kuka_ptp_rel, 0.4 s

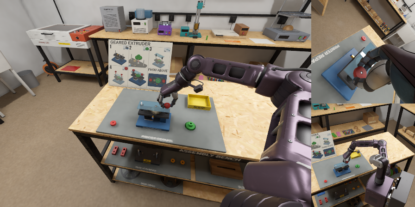R joints 114 68 -114 100 122 -58 -44, 471 -243 128, 0 -1 -100, 41 91 -1, 21, tips 14 23 104, 20 57 105, 5 57 105, -8 35 48, -18 34 43. Torso joints 604. Base. Head -24 42. Camera 127 -36 492, 68 -30 -67, -40 -92 0

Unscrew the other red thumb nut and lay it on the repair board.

PTP_REL {A1 -6.00, A2 -9.42, A3 4.18, A4 -15.40, A5 11.00, A6 -20.44, A7 -35.00}
GRIP(6.0)
SET_thumb({thumb_x 0.9, thumb_y -11.8, thumb_z 3.9})
SET_index({index_x 0.7, index_y 6.9, index_z 1.9})
SET_middle({middle_x 0.3, middle_y 7.0, middle_z 2.9})
SET_ring({ring_x -0.4, ring_y 1.1, ring_z -1.0})
SET_torso({t1 1.2})
SET_base({forward -0.1, left 0.0, turn_left -0.04})
